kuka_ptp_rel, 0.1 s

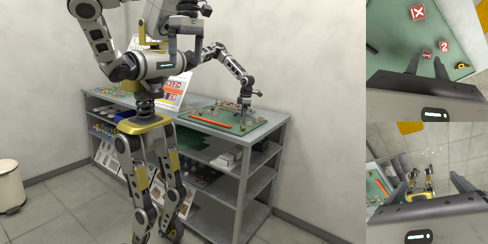R joints 148 39 -115 99 -45 98 -126, 364 -173 1267, 0 0 -100, 0 -100 0, 110. L joints 26 103 -57 112 -90 58 48, 280 479 906, 0 0 -100, 57 -82 0, 37. Torso joints 465. Base. Camera 839 -754 1326, -60 73 -34, 76 64 2

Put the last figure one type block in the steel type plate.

L: PTP_REL {A1 -0.39, A2 -0.67, A3 -0.33, A4 -0.42, A5 -0.68, A6 -0.56, A7 0.25}
